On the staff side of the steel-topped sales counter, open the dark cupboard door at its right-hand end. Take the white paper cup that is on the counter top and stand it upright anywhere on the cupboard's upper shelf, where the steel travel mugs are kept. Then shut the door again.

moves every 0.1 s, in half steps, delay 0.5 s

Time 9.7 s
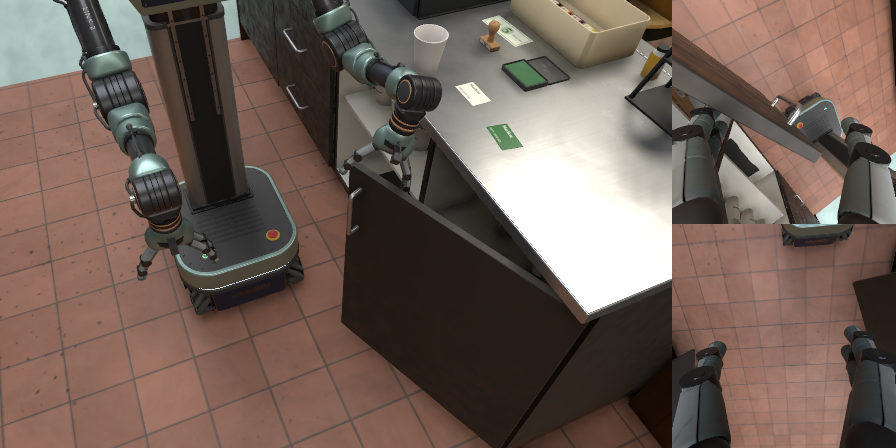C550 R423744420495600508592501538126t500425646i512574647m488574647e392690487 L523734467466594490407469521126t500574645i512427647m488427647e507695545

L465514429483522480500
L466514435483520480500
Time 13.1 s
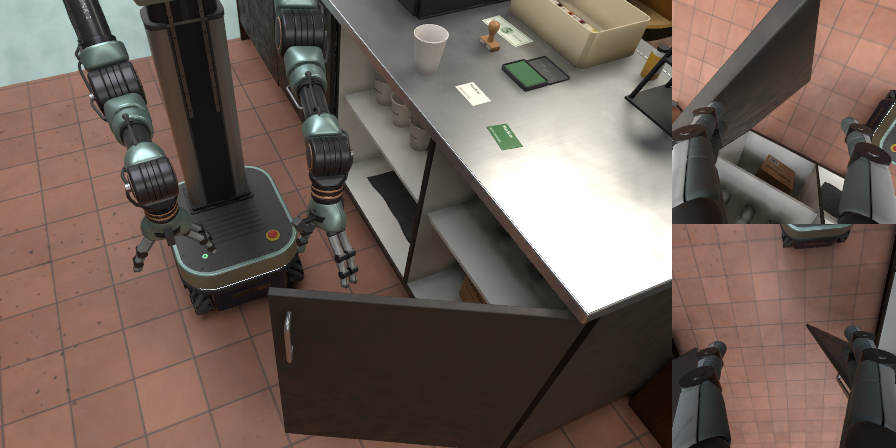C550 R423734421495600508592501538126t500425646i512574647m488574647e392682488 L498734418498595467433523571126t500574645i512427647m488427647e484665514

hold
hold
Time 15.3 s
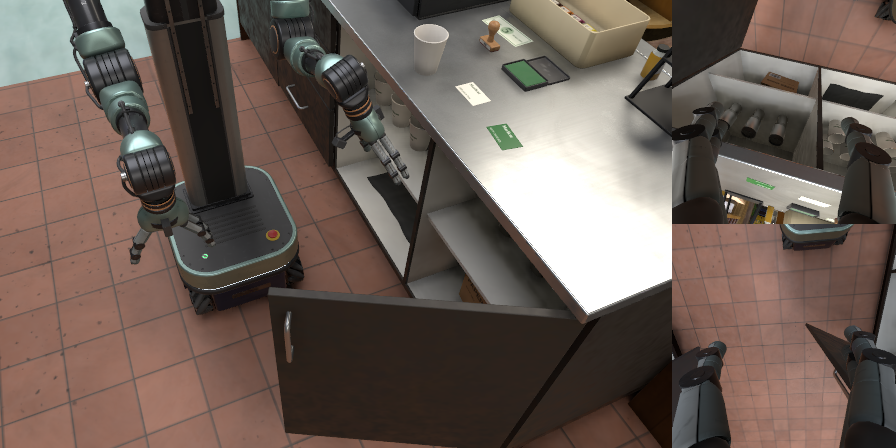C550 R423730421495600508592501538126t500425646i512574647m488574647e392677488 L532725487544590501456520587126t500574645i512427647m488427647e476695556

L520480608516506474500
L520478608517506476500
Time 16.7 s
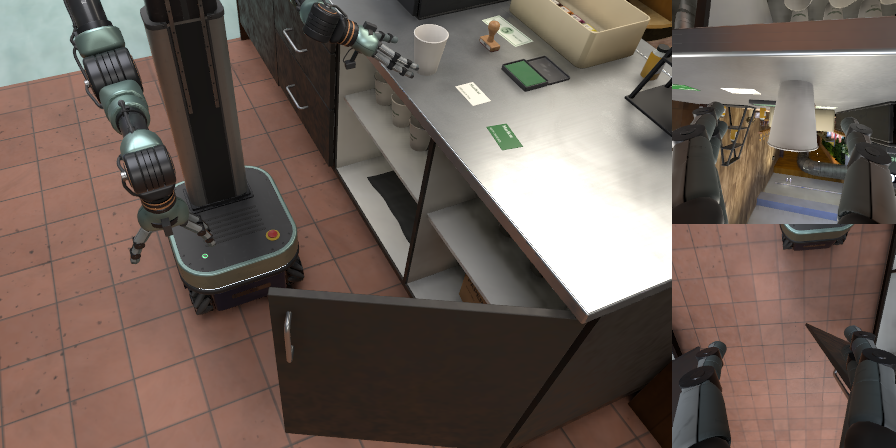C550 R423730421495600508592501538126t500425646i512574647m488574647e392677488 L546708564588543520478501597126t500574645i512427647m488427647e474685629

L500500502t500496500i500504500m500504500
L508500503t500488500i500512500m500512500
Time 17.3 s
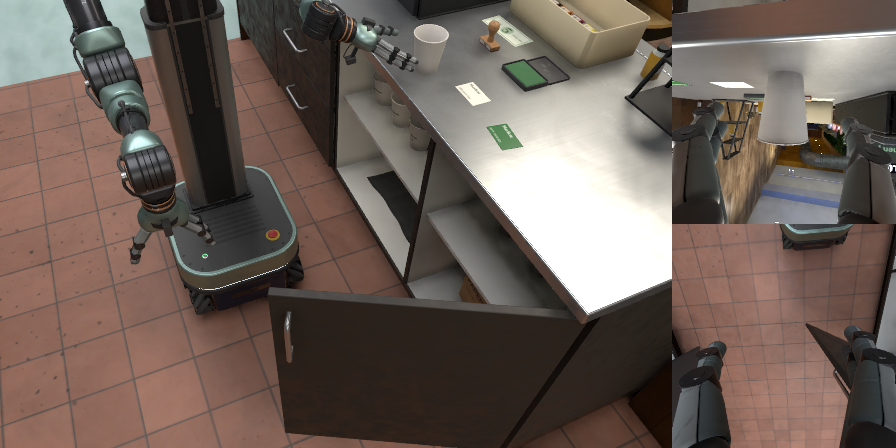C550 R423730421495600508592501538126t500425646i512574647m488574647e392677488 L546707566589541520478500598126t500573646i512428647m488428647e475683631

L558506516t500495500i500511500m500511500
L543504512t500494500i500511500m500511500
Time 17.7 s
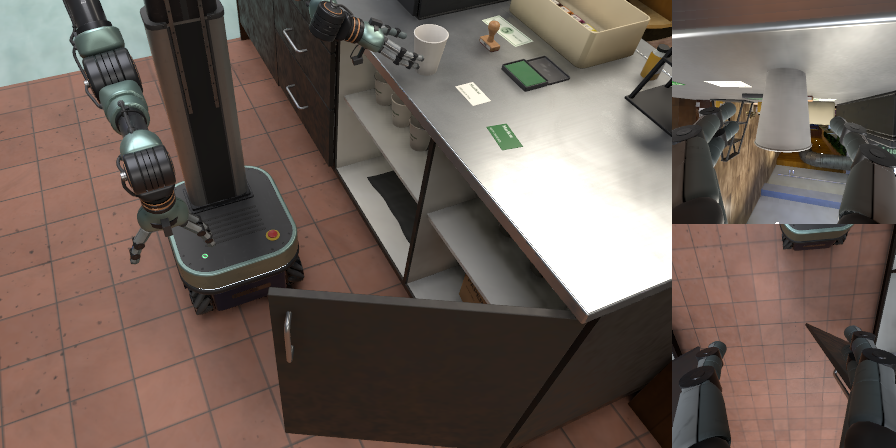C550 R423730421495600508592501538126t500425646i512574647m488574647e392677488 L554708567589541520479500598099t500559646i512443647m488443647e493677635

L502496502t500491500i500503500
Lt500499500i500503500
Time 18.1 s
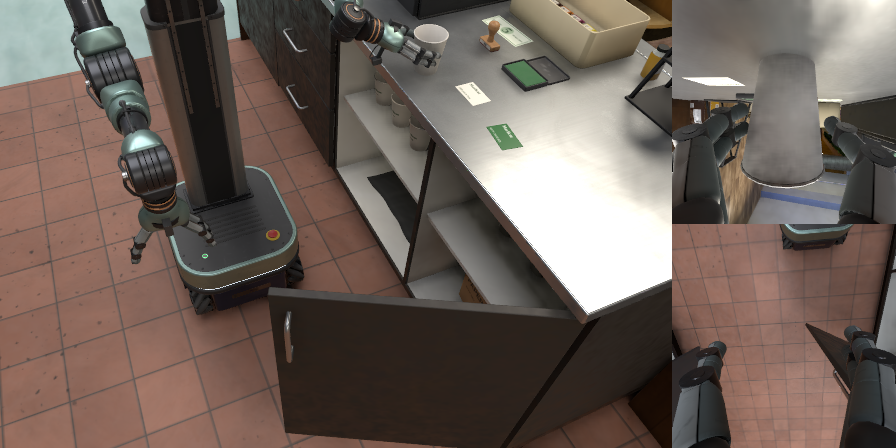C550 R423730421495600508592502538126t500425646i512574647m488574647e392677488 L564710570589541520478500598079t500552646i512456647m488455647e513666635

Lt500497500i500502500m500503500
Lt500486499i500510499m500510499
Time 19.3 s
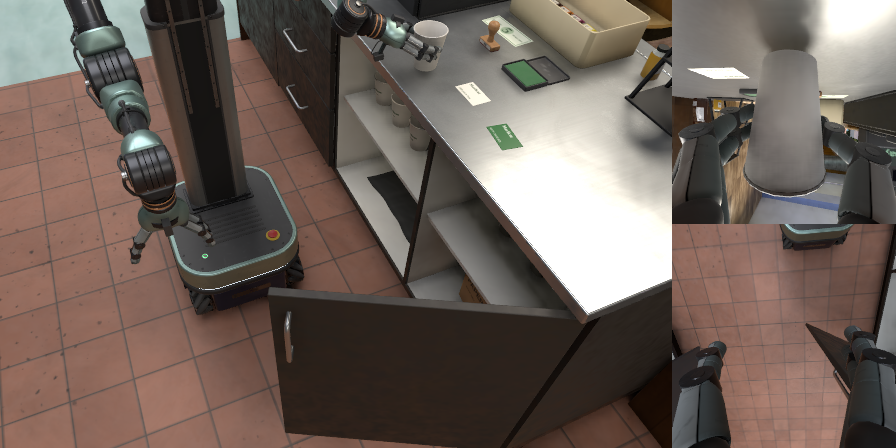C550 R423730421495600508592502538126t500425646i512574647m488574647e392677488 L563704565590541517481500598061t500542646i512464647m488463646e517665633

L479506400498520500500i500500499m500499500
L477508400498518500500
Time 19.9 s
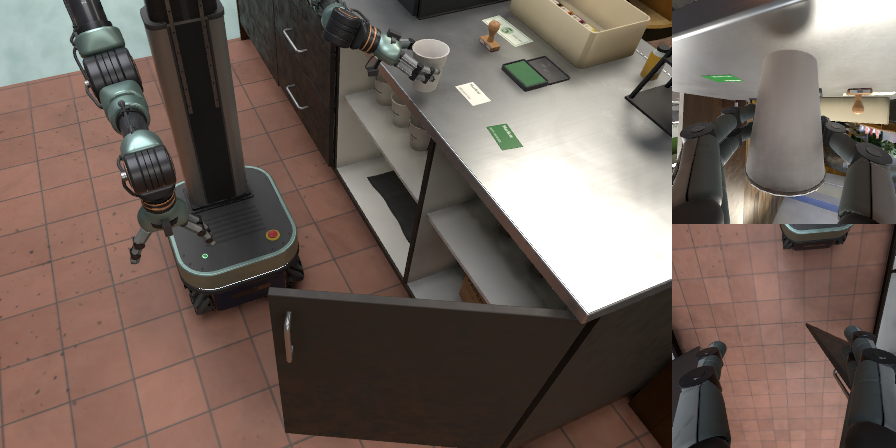C550 R423730421495600508592501538126t500425646i512574647m488574647e392677488 L558703532591541498502500600063t500543645i512464646m488462647e486693611

L479512429498512500500
L486510452500508500500m500501500
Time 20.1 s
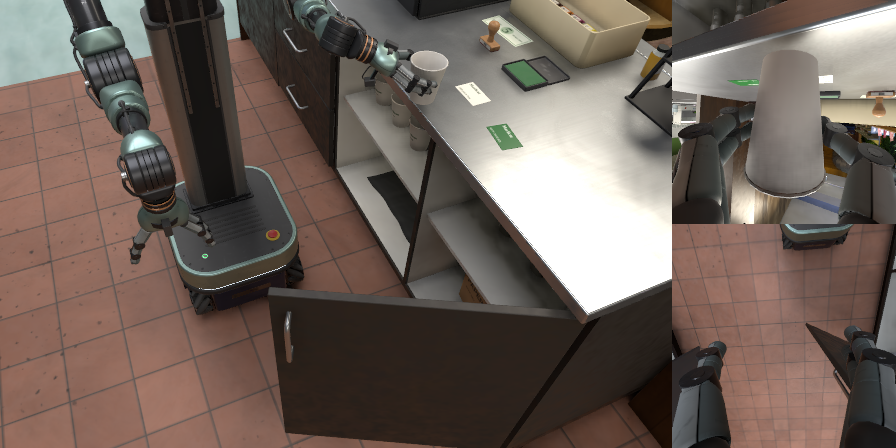C550 R423730421495600508592501538126t500425646i512574647m488574647e392677488 L556704524591541495506500600064t500543645i512463646m488462647e476697600

L492504473500506500500
L496502487
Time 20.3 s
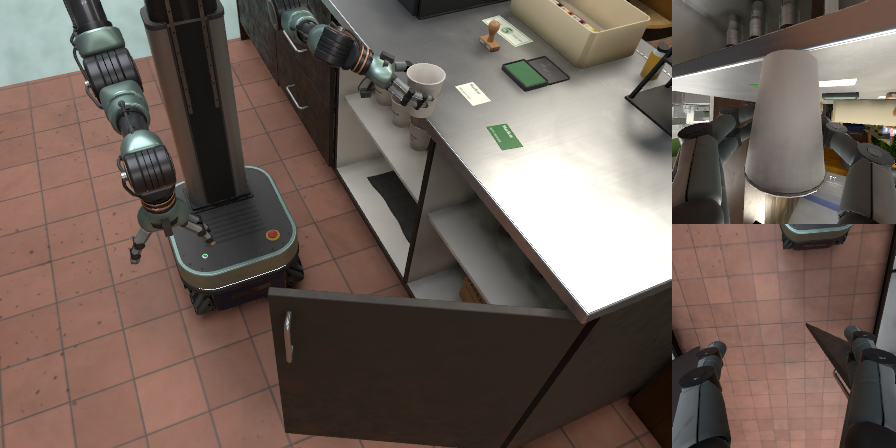C550 R423730421495600508592501538126t500425646i512574647m488574647e392677488 L554705513591541490512499599064t500544646i512463647m488462647e470699590

hold
hold
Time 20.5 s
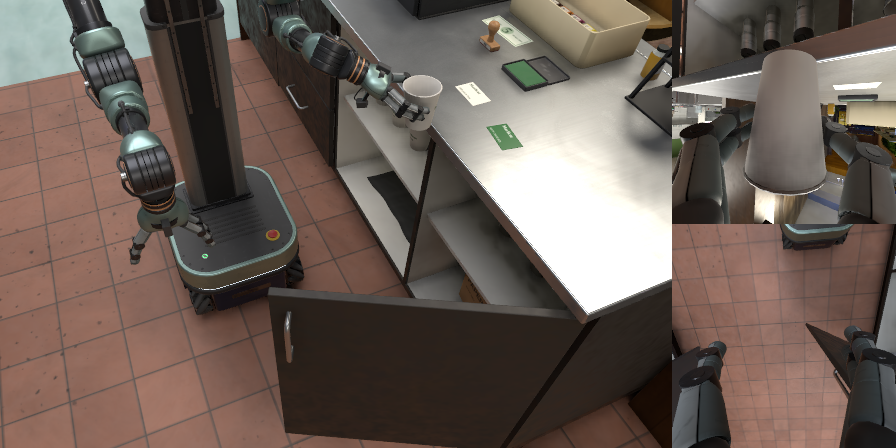C550 R423730421495600508592501538126t500425646i512574647m488574647e392677488 L551707503590541485517500599064t500544646i512463647m488462647e466699584

hold
hold
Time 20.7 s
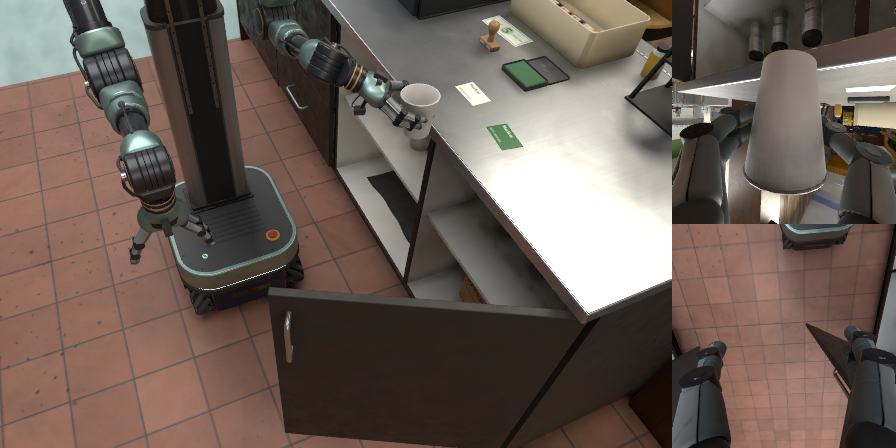C550 R423730420495600508592501538126t500425646i512574647m488574647e392677488 L550708501590541484518500598064t500544646i512463647m488462647e464699582

L497498504
L497498506
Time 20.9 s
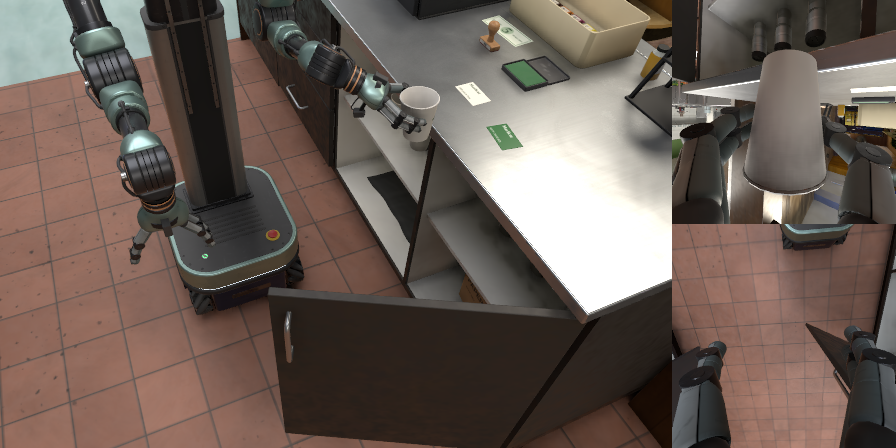C550 R423730421495600508592501538126t500425646i512574647m488574647e392677488 L550708500590541483519500598064t500544646i512463647m488462647e464699581

hold
hold
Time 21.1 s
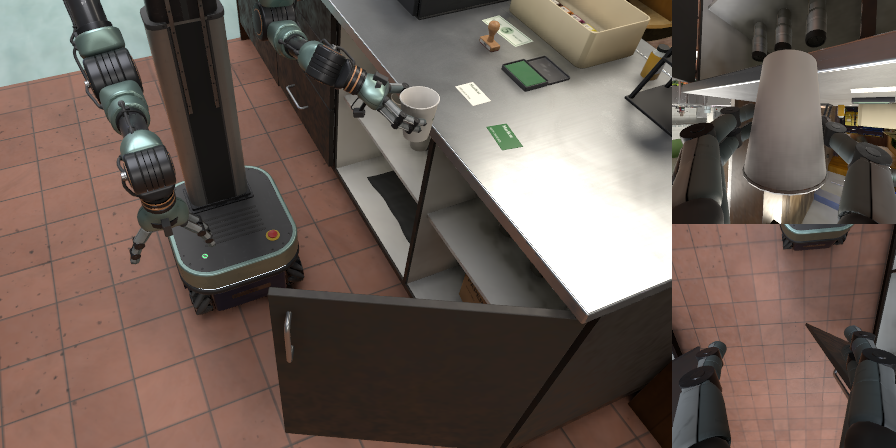C550 R423730421495600508592501538126t500425646i512574647m488574647e392677488 L550708500590541483519500598064t500544646i512463647m488462647e464699581

hold
hold
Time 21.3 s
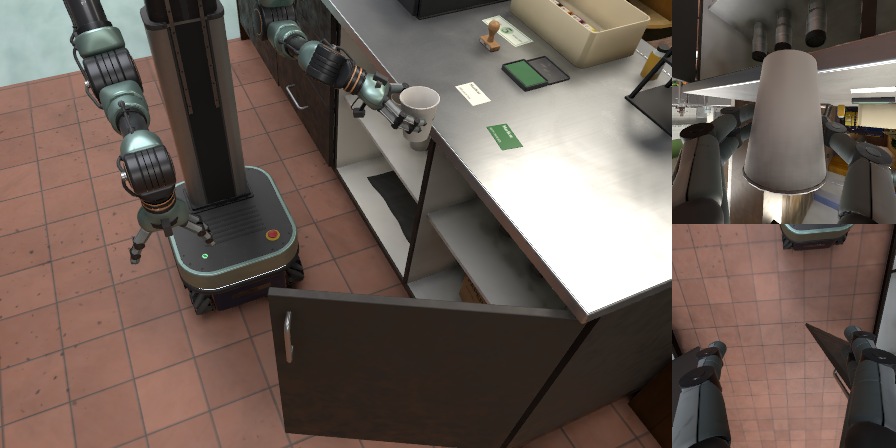C550 R423730421495600508592501538126t500425646i512574647m488574647e392677488 L550708500590541483519500598064t500544646i512463647m488462647e464699581

R500504502 L500504502
R498512502e500512498 L500512502e504514499
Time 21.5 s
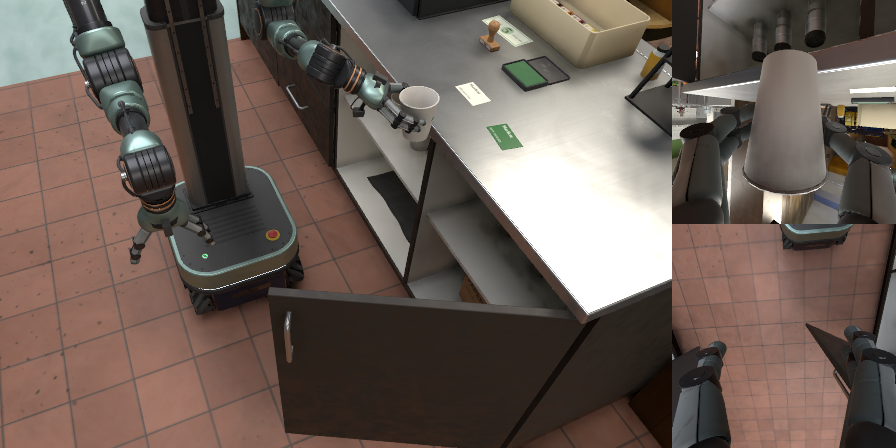C550 R423730421495600508592501538126t500425646i512574647m488574647e392677488 L550708501590541483519500598064t500544646i512463647m488462647e464699582

R498520502e500524498 L500520502e504526499
R500528502e502530498 L500526502e503534496
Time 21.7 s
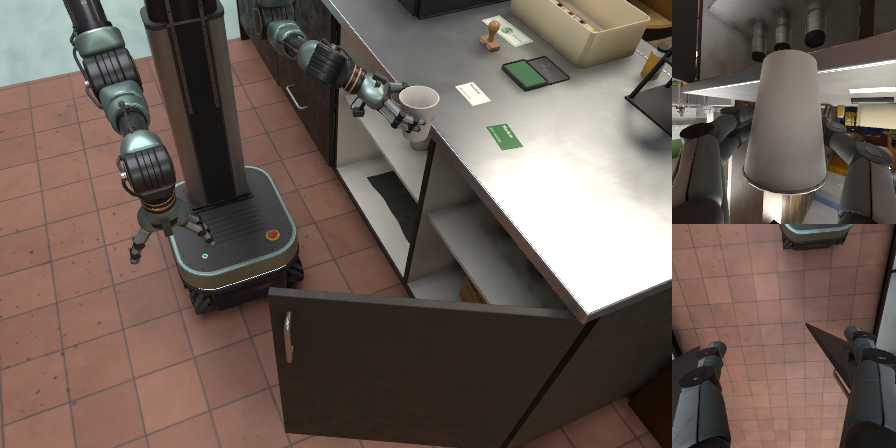C550 R423730421495600508592501538126t500425646i512574647m488574647e392677488 L550708501590541483519500598064t500544646i512463647m488462647e464699582

R500534502e502534498 L500532500e503536496
R500540502e502538498 L500540502e502540498
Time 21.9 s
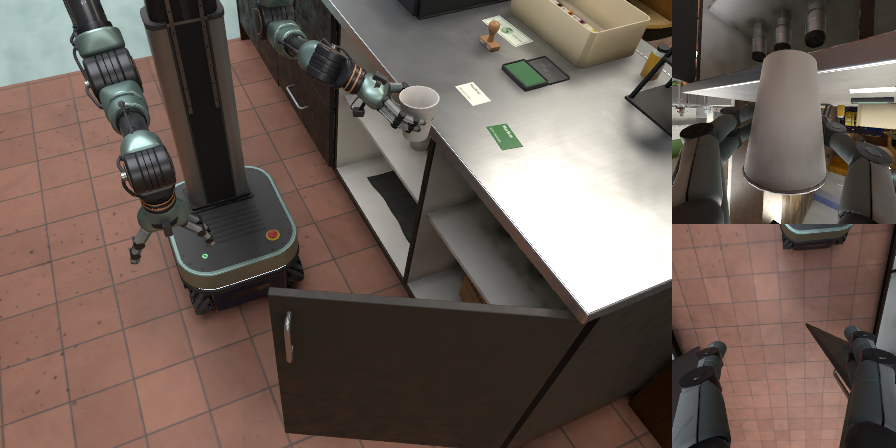C550 R423731421495600508592501538126t500425646i512574647m488574647e392677488 L550709501590541483519500598064t500544646i512463647m488462647e464699582

R500544502e500540498 L500546502e502542500
R500548502e500540498 L498548502e502542500
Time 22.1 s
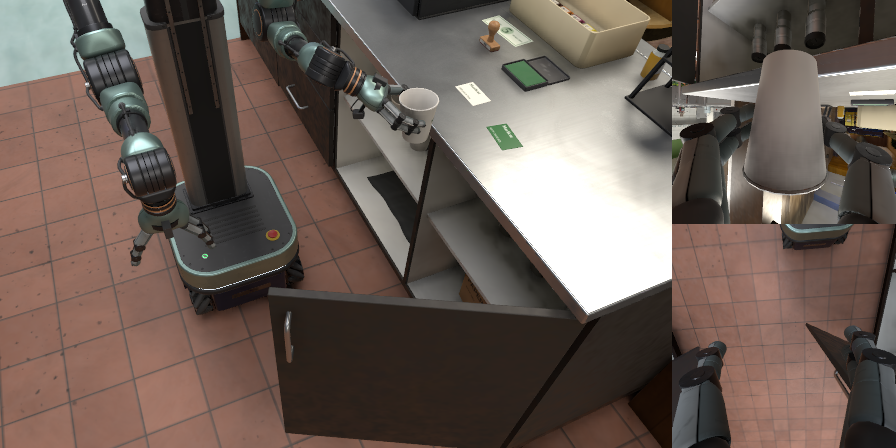C550 R423733421495600508592501538126t500425646i512574647m488574647e392680488 L550711501590541483519500598064t500544646i512463647m488462647e464701582

R498546502e500540498 L498546502e502542498
R498542502e500540498 L498542502e502542498
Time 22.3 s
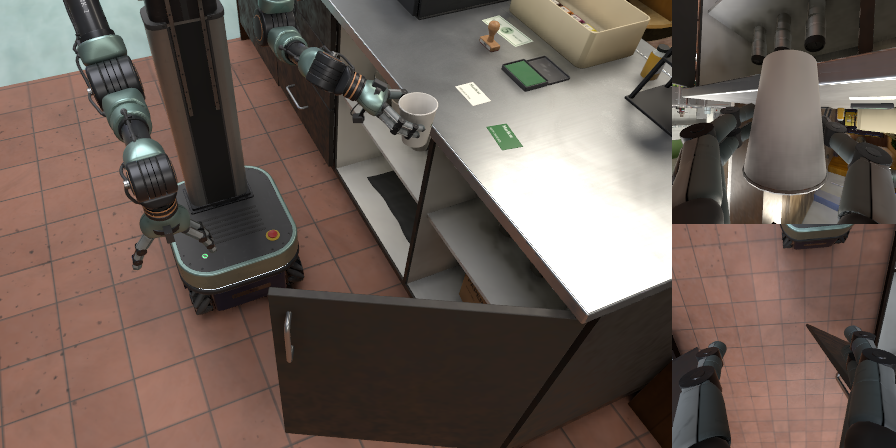C550 R423738421495600508592501538126t500425646i512574647m488574647e392683488 L550716501590541483519500598064t500544646i512463647m488462647e464705582

R500540502e500540498 L500540502e502542498
R500540502e502540498 L500540502e502542498
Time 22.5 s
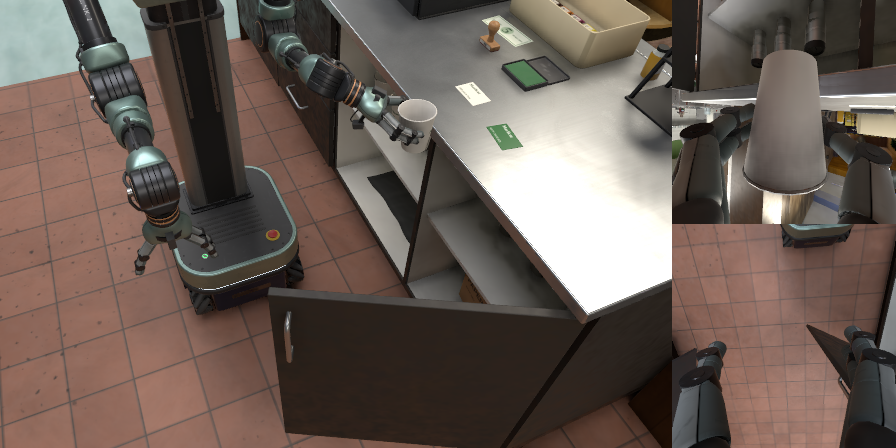C550 R423742421495600508592501538126t500425646i512574647m488574647e392688488 L550720501590541483519500598064t500544646i512463647m488462647e464710582

R500540502e500540498 L500540502e502542498
R498538502e500540498 L498538500e502542498
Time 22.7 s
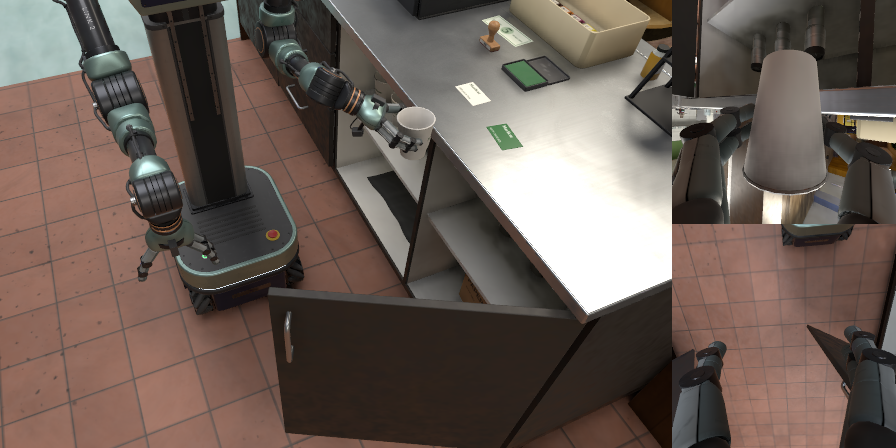C550 R423748421495600508592501538126t500425646i512574647m488574647e392692488 L550726501590541483519500598064t500544646i512463647m488462647e464714582

R498540502e500540498 L498540500e502542498
R500536502e502538498 L500536502e502540498
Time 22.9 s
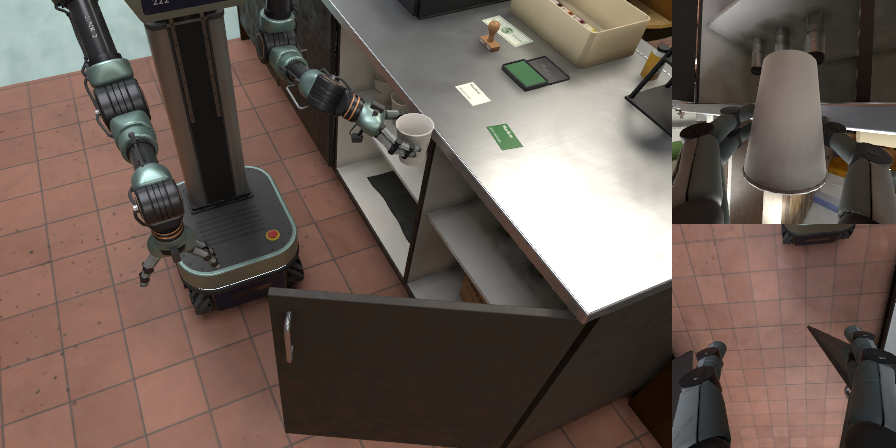C550 R423753421495600508592501538126t500425646i512574647m488574647e392697488 L550731501590541483519500598064t500544646i512463647m488462647e464719582

R500536502e502538498 L500538502e502542498
R500540502e502540498 L500540502e502542498
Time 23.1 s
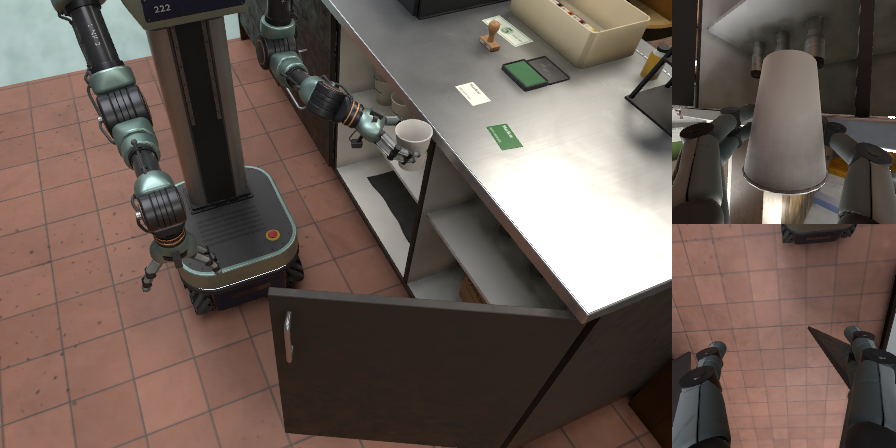C550 R423756421495600508592501538126t500425646i512574647m488574647e392701488 L550734501590541483519500598064t500544646i512463647m488462647e464723582

R500540502e500540498 L500540502e502542498
R500538502e500538498 L500538502e502542498
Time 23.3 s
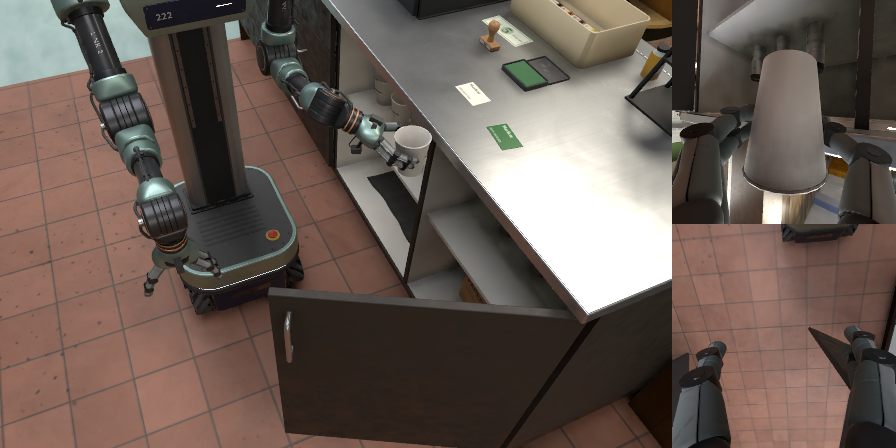C550 R423761421495600508592501538126t500425646i512574647m488574647e391706488 L550739501590541483519500598064t500544646i512463647m488462647e464728582

R500538502e500540498 L498538502e502542498
R498538502e500540498 L498538502e500542498
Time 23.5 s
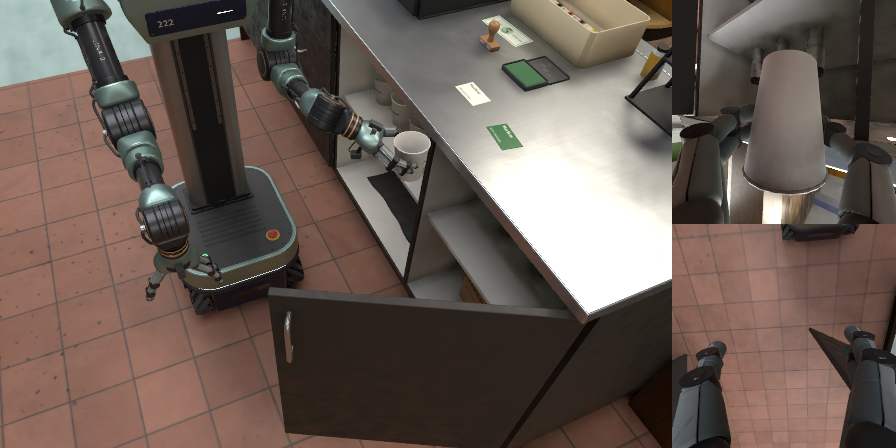C550 R423765421495600508592501538126t500425646i512574647m488574647e392710488 L550743501590541483519500598064t500544646i512463647m488462647e464732582

R498540502e500540498 L498540502e502542498
R500540502e500538498 L500540502e502542498
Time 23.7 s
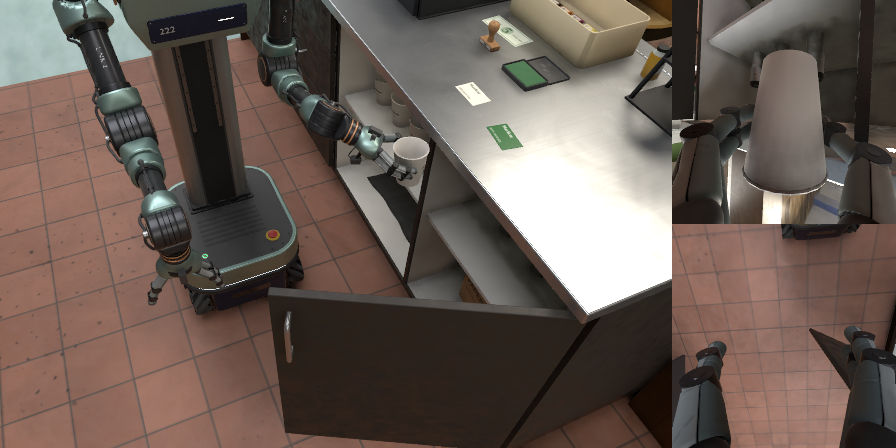C550 R423771421495600508592501538126t500425646i512574647m488574647e392715488 L550748501590541483519500598064t500544646i512463647m488462647e464736582

R500538502e502538498 L500540500e502542498
R500536500e502538498 L500538500e502542498
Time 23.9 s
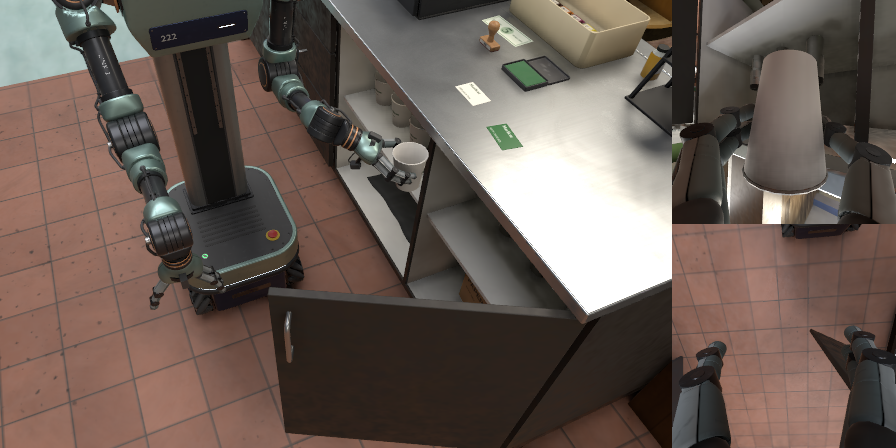C550 R423775421495600508592501538126t500425646i512574647m488574647e392719488 L550753501590541483519500598064t500544646i512463647m488462647e464741582

R500538500e500538498 L500538502e502540498
R498540502e500540498 L498538502e502542498
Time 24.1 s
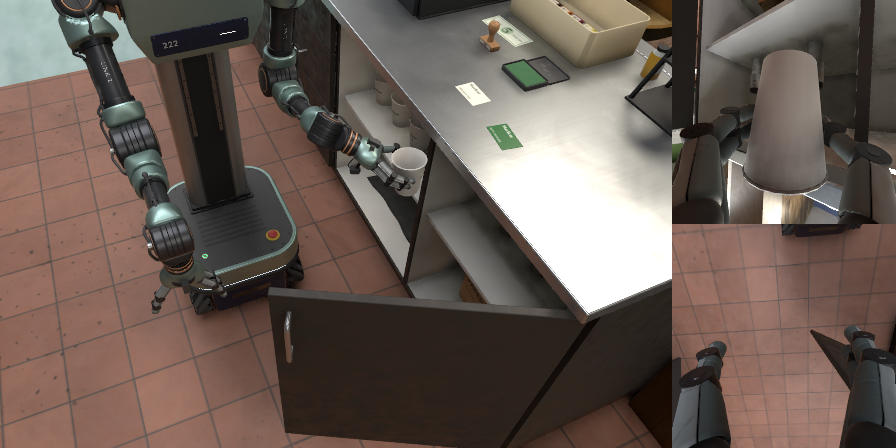C550 R423780421495600508592501538126t500425646i512574647m488574647e392724488 L550757501590541483519500598064t500544646i512463647m488462647e464745582

R498540502e500542498 L498540502e502542498
R500540502e500540498 L500540502e502542498
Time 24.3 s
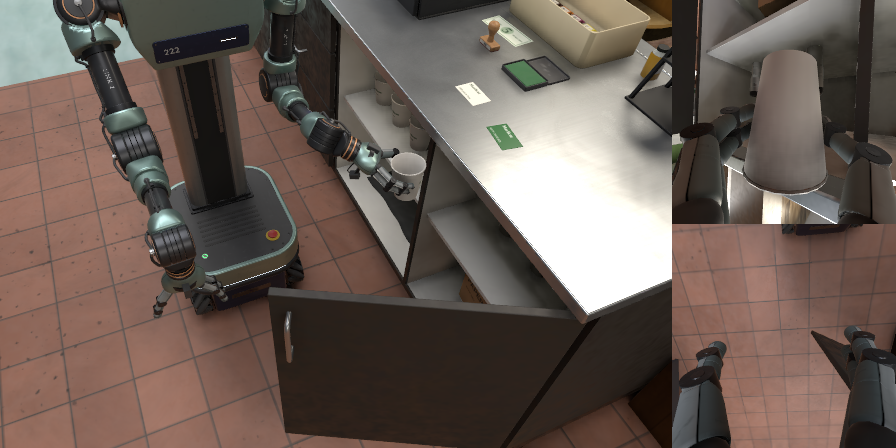C550 R423784421495600508592501538126t500425646i512574647m488574647e392728488 L550762501590541483519500598064t500544646i512463647m488462647e464750582

R500540502e502540498 L500540502e502542498
R500536502e502540498 L500538500e502542498
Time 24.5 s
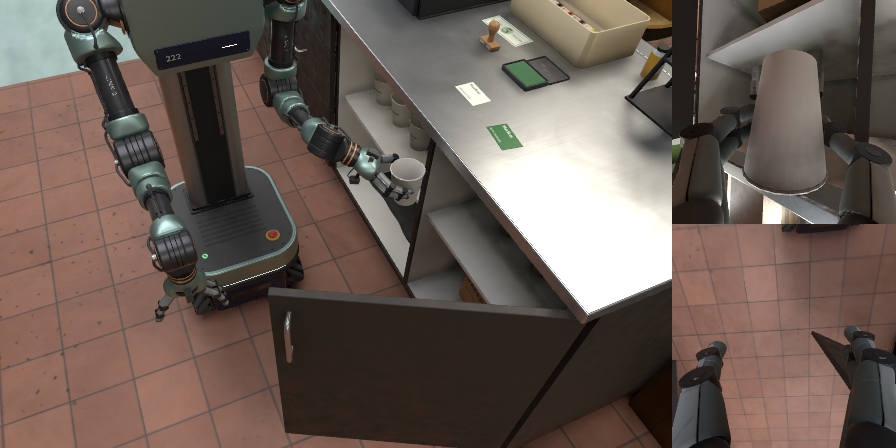C550 R423788421495600508592501538126t500425646i512574647m488574647e392732488 L550766501590541483519500598064t500544646i512463647m488462647e464754582

R500538502e500540498 L500538500e502542498
R500540502e500538498 L500538502e502540498
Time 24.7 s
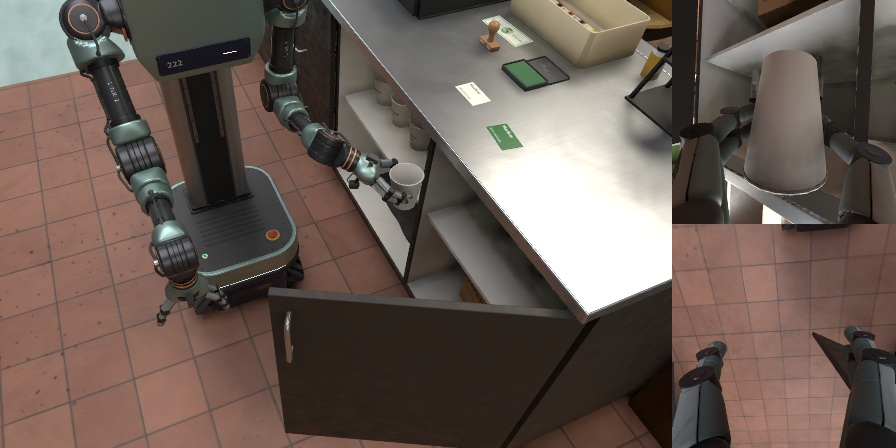C550 R423792421495600508592501538126t500425646i512574647m488574647e392737488 L550769501590541483519500598064t500544646i512463647m488462647e464759582

R500540502e500538498 L498540502e502540500
R500538500e500538498 L498540502e500540498
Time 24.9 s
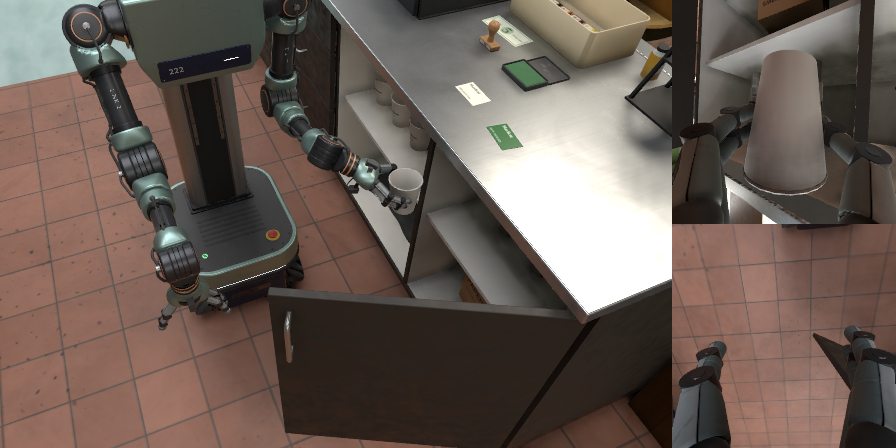C550 R423797421495600508592501538126t500425646i512574647m488574647e392741488 L550775501590541483519500598064t500544646i512463647m488462647e464763582

R498538500e500538498 L500538502e502542498
R498538502e500540498 L500538502e502542498
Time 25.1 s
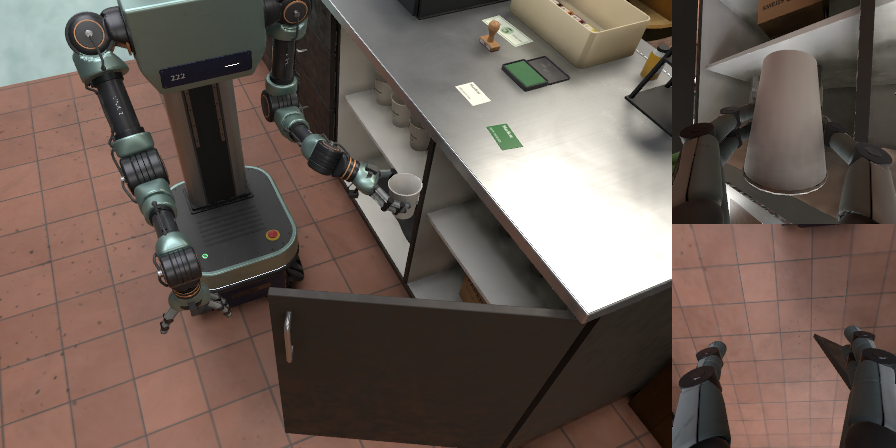C550 R423800421495600508592501538126t500425646i512574647m488574647e392746488 L550778501590541483519500598064t500544646i512463647m488462647e465768582

R500534502e500540498 L500534500e502540498
R500530502e502540498 L498530500e501542496
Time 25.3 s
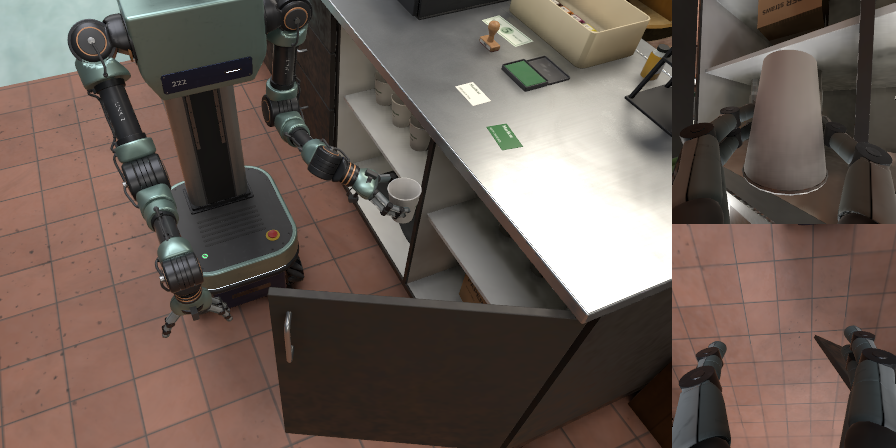C550 R423806421495600508592501538126t500425646i512574647m488574647e392750488 L550784501590541483519500598064t500544646i512463647m488462647e464772582

R500520502e502532498 L500520500e501534496
R500512500e502518498 L500514502e502522498
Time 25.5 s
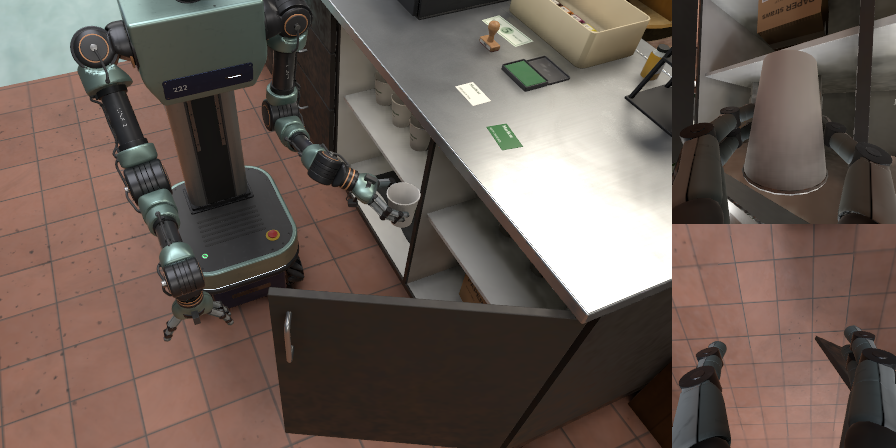C550 R423810421495600508592501538126t500425646i512574647m488574647e392755488 L550787501590541483519500598064t500544646i512463647m488462647e464776582

R500506500
hold
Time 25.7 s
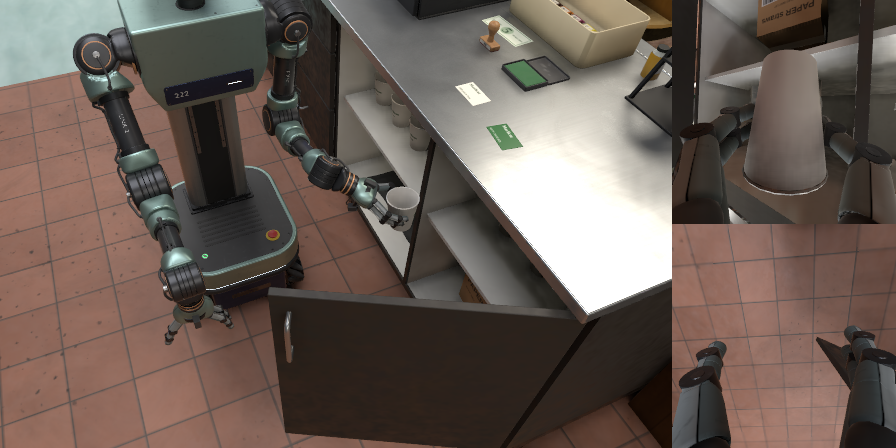C550 R423815421495600508592501538126t500425646i512574647m488574647e392759488 L550792501590541483519500598064t500544646i512463647m488462647e464781582

hold
hold
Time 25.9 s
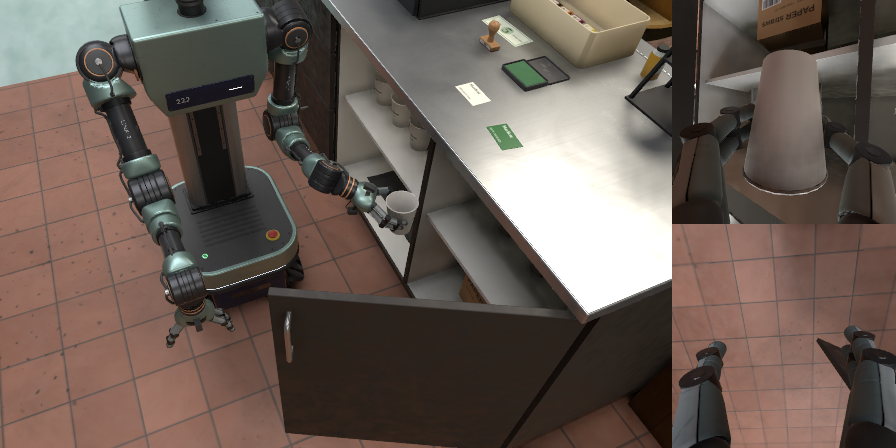C550 R423816421495600508592501538126t500425646i512574647m488574647e392763488 L550794501590541483519500598064t500544646i512463647m488462647e464785582

R503492496500502498500t500505500i500495500m500495500 L508502497
R508482489499502494500t500509500i500494500m500494500 L521504493500498500500
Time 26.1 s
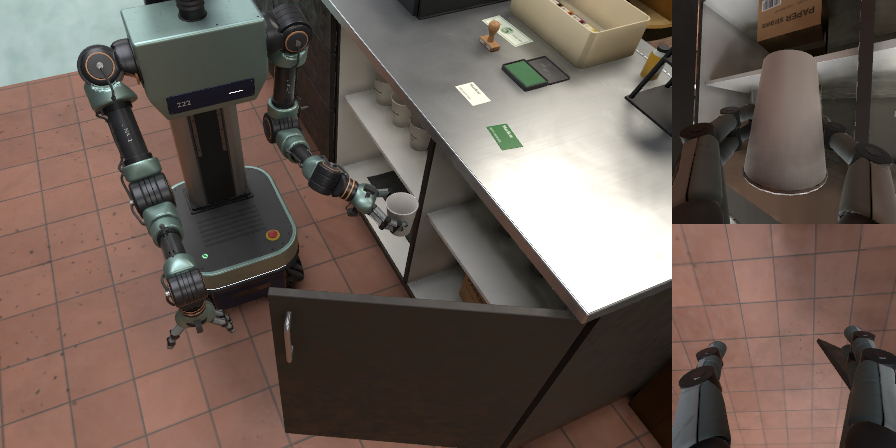C550 R423817421495600508592501538126t500425646i512574647m488574647e392764488 L550795501590541483519500598064t500544646i512463647m488462647e464786582

R518464474500504488500t500510503i500493502m500493502 L542508485500494500500
R527448463498506484500t500501500i500499500m500499500 L561510478500492502500
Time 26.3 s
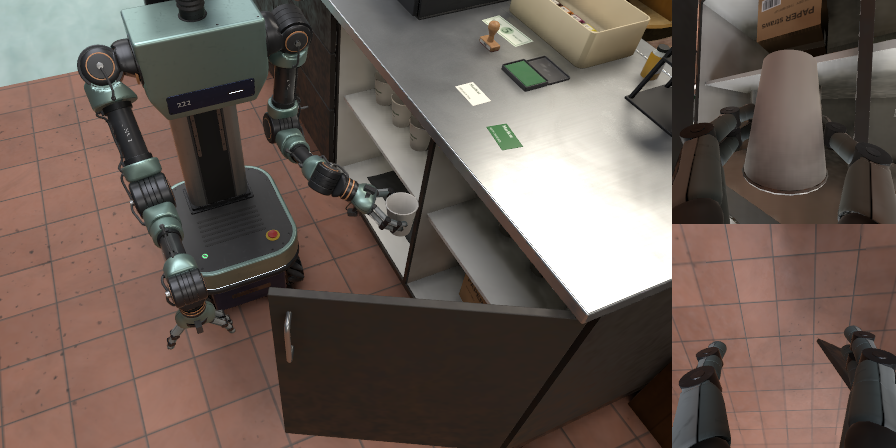C550 R423817421495600508592501538126t500425646i512574647m488574647e392764488 L550795501590541483519500598064t500544646i512463647m488462647e464786582

R535432452499508478500t500501499i500497499m500497499 L582512473500490502500
R539422447497510473500t500500498i500498499m500498499 L593514472500488500500
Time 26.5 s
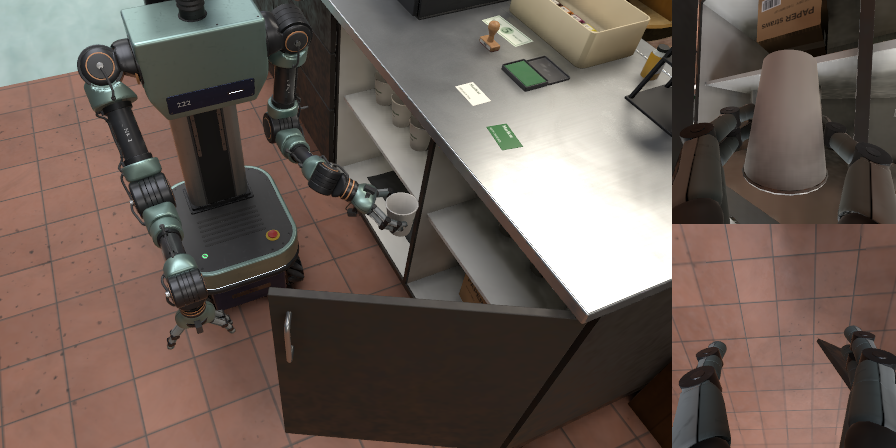C550 R424816420496600508593500537125t500428646i512571647m488571647e392764487 L552795500590541483518500598064t500544646i512463647m488462647e465786581

R540414445498512469500t500502499i500497499m500497499 L596512473500486500500
R539412447498512469500t500507501i500494501m500494501 L596512473500488500500
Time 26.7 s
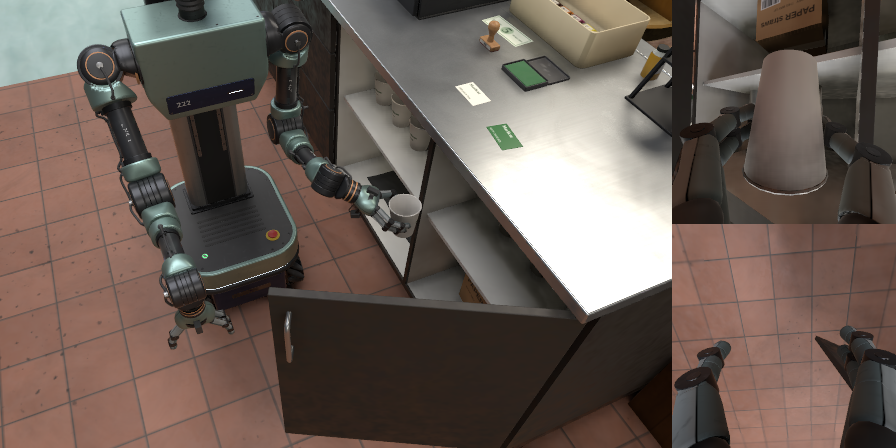C550 R425813418500600508593497536117t500433646i512568647m488568647e392762485 L555796499590541485517500599064t500544646i512463647m488462647e470786580

R540410445498512469500t500521503i500483503m500483503 L598510473498488500500
R541410447496510467500t500502501i500497501m500497501 L598512473498488500500
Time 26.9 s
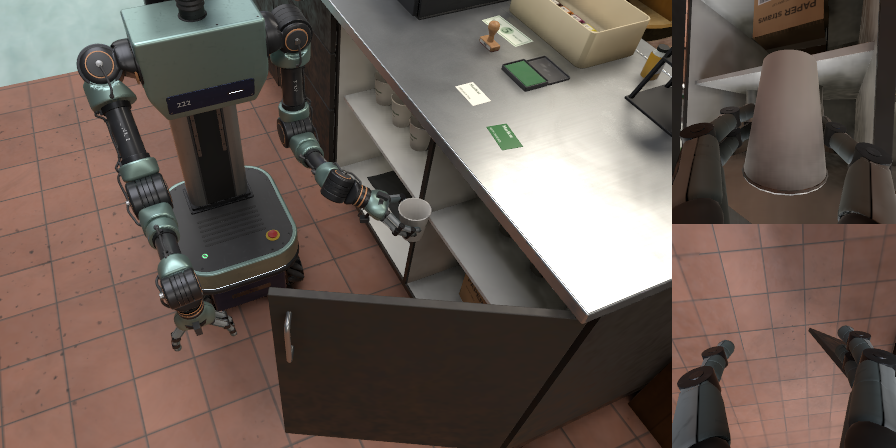C550 R430804411510599507594488533115t500434646i512565647m488565647e392757480 L567798496591541489512500599064t500544646i512463647m488462647e480786576

R539410451496512467500t500494499i500505499m500505499 L596512475500488500500
R541408453496512469500 L592512478500488502500
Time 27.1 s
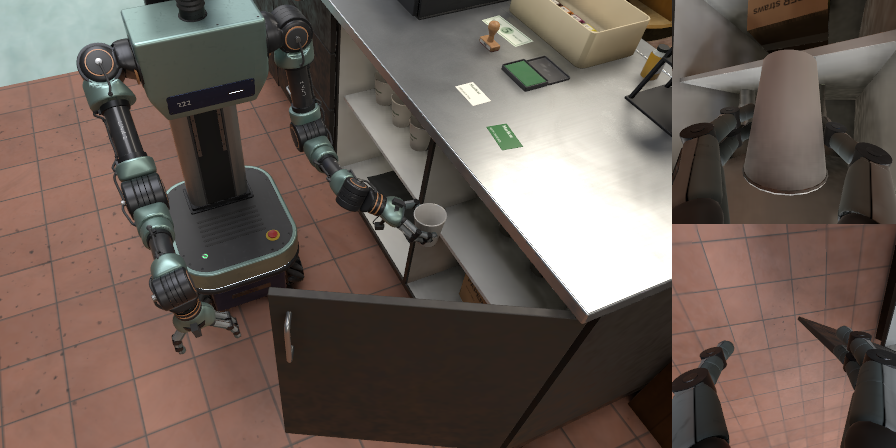C550 R435795405522597506593478529112t500435646i512564647m488564647e391751475 L577799493591541494507500600064t500544646i512463647m488462647e490784570

R544408457496512469500t500495498 L581512483500488502500
R547412466498510469500i500502499m500502499 L566516487500490500500
